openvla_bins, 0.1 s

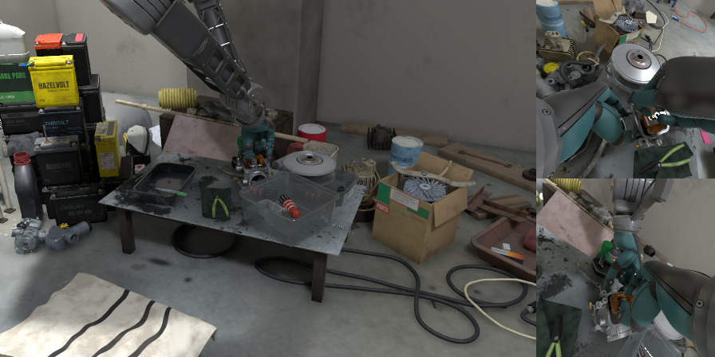R -33 -50 1276, -1 89 46, 38 -42 82, 4, tips 18 33 106, 18 61 108, 7 43 74, -10 40 66. L -41 -37 1324, -26 91 -32, -87 -37 -32, 17, tips 16 -24 125, 15 -67 125, 7 -45 63, -10 -43 56. Base. Camera 639, 2 -89 -46

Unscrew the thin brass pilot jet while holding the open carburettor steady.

128 127 128 129 138 134 12 128 128 128 128 128 128 128 128 128 128 128 128 128 128 128 128 128 128 6 128 128 128 128 128 128 128 128 128 128 128 128 128 128 128
